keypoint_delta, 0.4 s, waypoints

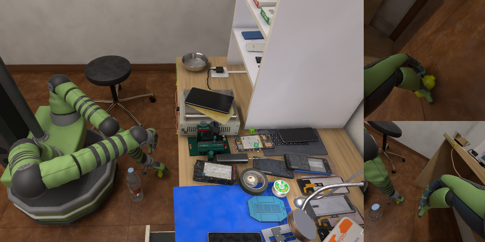R -139 961 746, 3 100 2, 28 -3 96, 13, tips 14 26 147, 23 53 144, 5 56 144. L -144 1542 982, -1 98 20, -100 -1 -1, 47, tips 15 -7 146, 23 -70 145, 6 -68 144. Camera 1560, 1 72 70, 100 -1 0

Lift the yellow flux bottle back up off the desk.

R500500500504500513496501487t501507500i499496499m500496498 L497504500513500501481501501t500498501i500507499m500501500
